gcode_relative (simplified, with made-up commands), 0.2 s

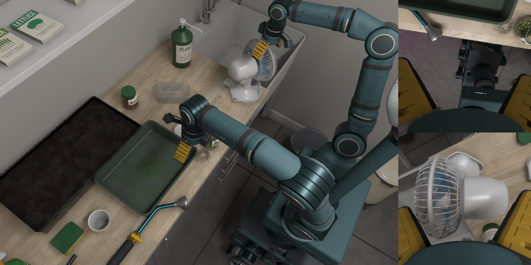R 493 -282 316, -1 1 -100, 25 97 0, 87. L 498 228 282, 0 0 -100, 0 -100 0, 87. Camera 248 665 1145, 25 -48 -84, -83 -56 7

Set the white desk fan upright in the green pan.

T1 G91 G1 X19.3 Y-38.7 Z-13.1 A-0.2 B-0.4 C-4.6 S87.0
